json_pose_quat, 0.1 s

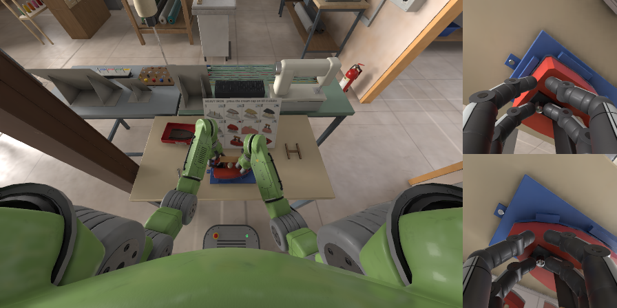R 441 -72 89, 9 7 -99, -57 82 1, 9, tips 18 -13 146, 18 12 146, -18 13 146, -18 -12 146. L 472 83 89, -10 -7 -99, 57 -82 0, 8, tips 18 13 145, 18 -11 145, -18 -12 146, -18 13 146. Base. Head 0 60. Camera 99 0 827, 50 0 -87, 0 -100 0
{"right": {"position": [0.441, -0.072, 0.089], "rotation": [0.052, -0.298, 0.953, 0.021], "gripper": 0.009, "thumb": [0.018, -0.013, 0.146], "index": [0.018, 0.012, 0.146], "middle": [-0.018, 0.013, 0.146], "ring": [-0.018, -0.012, 0.146]}, "left": {"position": [0.472, 0.083, 0.089], "rotation": [0.018, 0.952, 0.301, -0.058], "gripper": 0.008, "thumb": [0.018, 0.013, 0.145], "index": [0.018, -0.011, 0.145], "middle": [-0.018, -0.012, 0.146], "ring": [-0.018, 0.013, 0.146]}, "base": [0.000, 0.000, 0.000], "head": [0.001, 1.049]}

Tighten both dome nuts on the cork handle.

{"right": {"position": [0.445, -0.076, 0.090], "rotation": [0.047, -0.448, 0.892, 0.027], "gripper": 0.015, "thumb": [0.018, -0.016, 0.147], "index": [0.018, 0.015, 0.147], "middle": [-0.018, 0.017, 0.147], "ring": [-0.018, -0.017, 0.147]}, "left": {"position": [0.468, 0.086, 0.090], "rotation": [0.027, 0.890, 0.452, -0.055], "gripper": 0.020, "thumb": [0.018, 0.018, 0.146], "index": [0.018, -0.017, 0.146], "middle": [-0.018, -0.016, 0.146], "ring": [-0.018, 0.016, 0.146]}, "head": [0.001, 1.047]}
